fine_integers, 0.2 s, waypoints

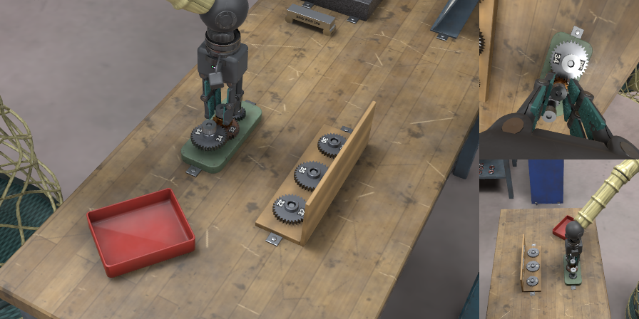R 739 129 83, 0 -1 -100, -100 -7 0, 27. Base. Camera 1270 -795 1042, -33 61 -72, 87 49 2
73883,12922,8321,22931,-21400,104,2650,0,0,0

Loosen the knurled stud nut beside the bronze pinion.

73902,12922,8330,22941,-21400,113,1772,-3,0,-4
